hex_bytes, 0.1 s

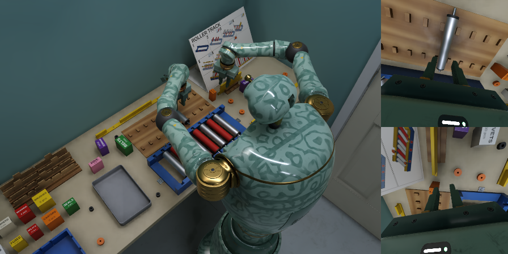R 183 1164 1191, -1 100 4, 86 3 -51, 26. L -37 1190 1064, 1 100 -1, 74 0 67, 36. Base. Camera 2134, 1 79 62, 100 -1 0

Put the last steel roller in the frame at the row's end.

9057B38097E17EA8CAC33800800800800800800ABE800800800
